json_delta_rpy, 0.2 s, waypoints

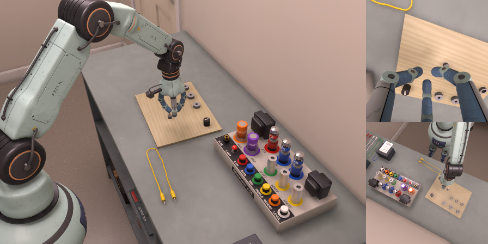R 507 196 89, 1 0 -100, 35 94 0, 19, tips 0 -18 146, 15 9 146, -15 9 146. Base. Camera 84 -777 951, 32 68 -66, 89 -46 -4

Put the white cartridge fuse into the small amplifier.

{"arm": {"position": {"x": 6.3, "y": 54.4, "z": -22.8}, "rotation": {"roll": 0.0, "pitch": 0.1, "yaw": -0.4}, "thumb": {"thumb_x": 0.0, "thumb_y": 0.2, "thumb_z": -0.4}, "index": {"index_x": -0.1, "index_y": 0.0, "index_z": -0.1}, "middle": {"middle_x": -0.2, "middle_y": 0.0, "middle_z": -0.1}}, "base": {"forward": -0.3, "left": 0.3, "turn_left": 0.0}}
